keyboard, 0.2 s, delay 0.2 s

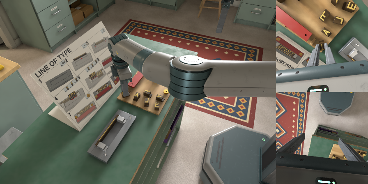R 375 510 888, 0 100 0, -37 0 -93, 128. L -82 705 641, 0 100 0, 32 0 -95, 19. Camera 1604, -2 74 67, 100 3 0

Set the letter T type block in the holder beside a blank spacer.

L> a6 r3 s38 e11 x19
